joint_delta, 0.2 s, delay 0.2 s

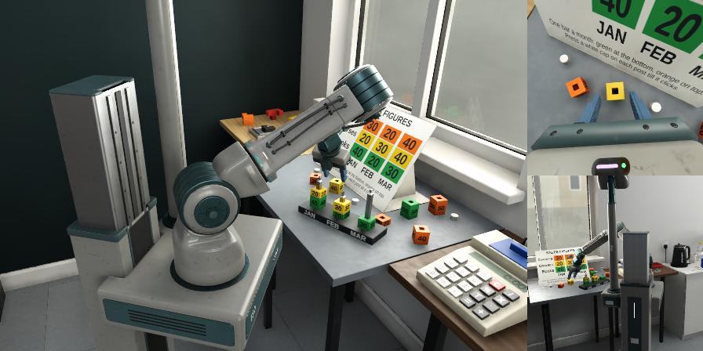R joints -33 61 58 99 -91 41 -114, 265 599 827, 15 44 -89, 94 -35 -2, 52. Torso joints 482. Base. Camera 342 -651 1414, -22 87 -43, 97 25 0

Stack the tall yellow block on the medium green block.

R494509492493491496504500 B500500500
